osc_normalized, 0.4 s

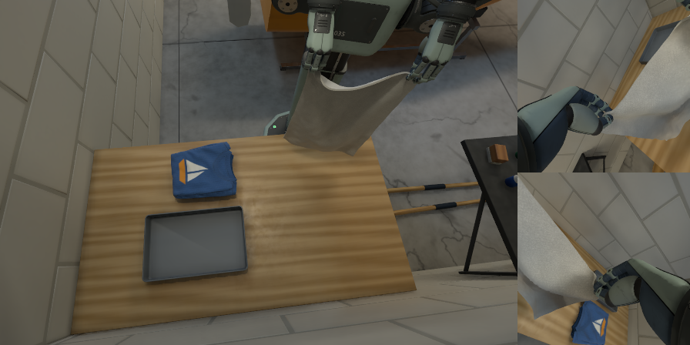R 376 -119 506, 1 0 -100, 100 10 1, 0, tips 13 38 102, 18 43 104, 3 47 105, -10 42 102. L 374 107 520, 1 0 -100, -100 9 -1, 0, tips 12 -38 102, 18 -49 104, 3 -50 104, -11 -47 102. Base. Camera 855 -200 982, -35 -3 -94, -16 99 3

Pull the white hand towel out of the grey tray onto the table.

[-0.003, 0.010, -0.003, -0.001, -0.005, -0.003, 1.00, 0.000, 0.000, 0.000, 0.000, 0.000, 0.000, 0.000, 0.000, 0.000, 0.000, 0.000, 0.000, -0.007, 0.010, -0.005, 0.000, 0.000, 0.000, 1.00, 0.000, 0.000, 0.000, 0.000, 0.000, 0.000, 0.000, 0.000, 0.000, 0.000, 0.000, 0.000, 0.000, 0.000, 0.000]
